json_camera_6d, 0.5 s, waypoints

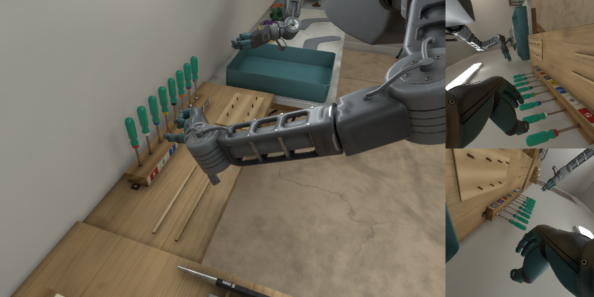R 59 -441 1222, -90 -13 41, -40 59 -70, 37, tips 15 21 125, 23 73 125, 6 73 125, -10 41 66. L -124 -49 758, -79 2 61, -46 64 -62, 37, tips 14 -21 124, 24 -73 126, 6 -73 126, -10 -40 66. Base. Camera 667, 0 -76 -65
{"right": {"position": [0.059, -0.441, 1.222], "rotation": [0.147, 0.797, 0.586, -0.400, 0.590, -0.702], "gripper": 0.037, "thumb": [0.015, 0.021, 0.125], "index": [0.023, 0.073, 0.125], "middle": [0.006, 0.073, 0.125], "ring": [-0.010, 0.041, 0.066]}, "left": {"position": [-0.124, -0.049, 0.758], "rotation": [0.401, 0.769, 0.498, -0.458, 0.639, -0.618], "gripper": 0.037, "thumb": [0.014, -0.021, 0.124], "index": [0.024, -0.073, 0.126], "middle": [0.006, -0.073, 0.126], "ring": [-0.010, -0.040, 0.066]}, "base": [0.000, 0.000, 0.000]}

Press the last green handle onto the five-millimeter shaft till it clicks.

{"done": true}
